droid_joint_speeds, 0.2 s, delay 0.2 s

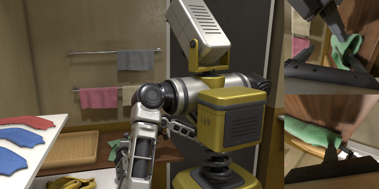R joints 18 -4 -50 96 18 -68 -50, 391 157 60, 32 59 -74, -89 -8 -45, 0. L joints -30 18 0 118 69 -13 35, 404 210 77, 93 -33 -19, -18 6 -98, 110. Torso joints 485. Base. Camera -534 440 571, 92 -32 -23, -33 -94 -3

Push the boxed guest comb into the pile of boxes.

[-0.05, 0.05, 0.02, 0.02, 0.04, 0.08, -0.03, 1.00, 0.00, 0.00, 0.00, 0.00, 0.00, 0.00, 0.00, 0.00, 0.000, 0.000, 0.000, 0.00]
